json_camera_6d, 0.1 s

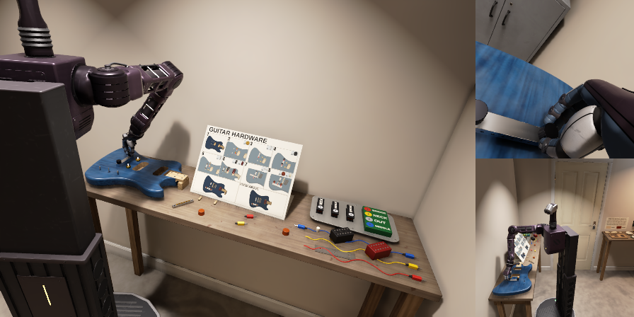R -518 -26 1277, -8 89 44, -79 -33 52, 14, tips 11 24 104, 19 49 105, 5 51 105, -8 34 49, -18 34 44. Base. Camera 657, 7 -90 -44
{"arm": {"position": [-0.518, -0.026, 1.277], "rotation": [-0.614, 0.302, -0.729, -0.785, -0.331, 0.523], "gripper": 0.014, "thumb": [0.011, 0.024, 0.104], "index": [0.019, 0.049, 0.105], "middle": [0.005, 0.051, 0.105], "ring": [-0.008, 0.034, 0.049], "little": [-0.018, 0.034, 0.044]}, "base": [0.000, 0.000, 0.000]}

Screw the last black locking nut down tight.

{"arm": {"position": [-0.517, -0.027, 1.277], "rotation": [-0.915, 0.119, -0.386, -0.397, -0.437, 0.807], "gripper": 0.000, "thumb": [0.014, 0.036, 0.101], "index": [0.019, 0.046, 0.103], "middle": [0.005, 0.047, 0.103], "ring": [-0.008, 0.034, 0.048], "little": [-0.018, 0.035, 0.043]}, "base": [0.000, 0.000, 0.000]}
